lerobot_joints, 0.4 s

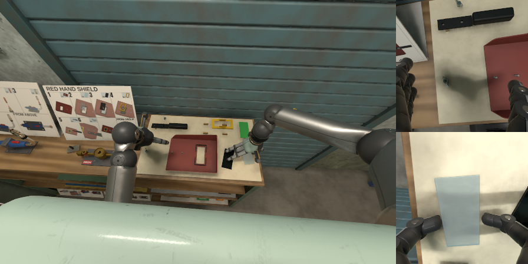R joints 61 40 -91 87 -68 -20 33, 484 -223 15, -1 2 -100, -19 98 2, 50, tips 0 -35 130, 23 103 129, 0 33 132, -23 102 129. L joints -13 0 2 130 1 -90 77, 464 249 154, 45 2 -89, -15 -98 -10, 126, tips 0 76 145, 23 -74 147, 0 -74 147, -23 -74 147. Torso joints 908. Base. Head 4 57. Camera 124 5 770, 54 4 -84, 8 -100 0
{"right_j1.pos": 60.8, "right_j2.pos": 39.7, "right_j3.pos": -91.3, "right_j4.pos": 87.2, "right_j5.pos": -67.5, "right_j6.pos": -20.1, "right_j7.pos": 32.6, "right_grip.pos": 40, "right_thumb_x.pos": 0.0, "right_thumb_y.pos": -34.9, "right_thumb_z.pos": 130.2, "right_index_x.pos": 23.0, "right_index_y.pos": 103.2, "right_index_z.pos": 128.6, "right_middle_x.pos": 0.0, "right_middle_y.pos": 32.8, "right_middle_z.pos": 131.8, "right_ring_x.pos": -23.0, "right_ring_y.pos": 102.2, "right_ring_z.pos": 129.3, "left_j1.pos": -13.0, "left_j2.pos": -0.1, "left_j3.pos": 1.5, "left_j4.pos": 130.0, "left_j5.pos": 1.4, "left_j6.pos": -90.2, "left_j7.pos": 76.9, "left_grip.pos": 100, "left_thumb_x.pos": 0.0, "left_thumb_y.pos": 75.7, "left_thumb_z.pos": 144.9, "left_index_x.pos": 23.0, "left_index_y.pos": -74.1, "left_index_z.pos": 146.5, "left_middle_x.pos": 0.0, "left_middle_y.pos": -74.1, "left_middle_z.pos": 146.5, "left_ring_x.pos": -23.0, "left_ring_y.pos": -74.1, "left_ring_z.pos": 146.5, "t1.pos": 907.7, "forward.pos": 0.0, "left.pos": 0.0, "turn_left.pos": 0.0, "pan.pos": 4.3, "tilt.pos": 57.4}

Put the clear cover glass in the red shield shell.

{"right_j1.pos": 61.3, "right_j2.pos": 39.3, "right_j3.pos": -93.0, "right_j4.pos": 86.5, "right_j5.pos": -66.2, "right_j6.pos": -19.4, "right_j7.pos": 32.5, "right_grip.pos": 34, "right_thumb_x.pos": 0.0, "right_thumb_y.pos": -29.8, "right_thumb_z.pos": 129.0, "right_index_x.pos": 23.0, "right_index_y.pos": 103.3, "right_index_z.pos": 129.0, "right_middle_x.pos": 0.0, "right_middle_y.pos": 27.8, "right_middle_z.pos": 130.8, "right_ring_x.pos": -23.0, "right_ring_y.pos": 102.7, "right_ring_z.pos": 128.9, "left_j1.pos": -12.9, "left_j2.pos": -0.1, "left_j3.pos": 1.5, "left_j4.pos": 129.9, "left_j5.pos": 1.4, "left_j6.pos": -90.2, "left_j7.pos": 76.9, "left_grip.pos": 100, "left_thumb_x.pos": 0.0, "left_thumb_y.pos": 75.8, "left_thumb_z.pos": 144.9, "left_index_x.pos": 23.0, "left_index_y.pos": -74.1, "left_index_z.pos": 146.5, "left_middle_x.pos": 0.0, "left_middle_y.pos": -74.1, "left_middle_z.pos": 146.5, "left_ring_x.pos": -23.0, "left_ring_y.pos": -74.1, "left_ring_z.pos": 146.5, "t1.pos": 907.7, "forward.pos": 0.0, "left.pos": -0.1, "turn_left.pos": 0.0, "pan.pos": 4.2, "tilt.pos": 57.3}
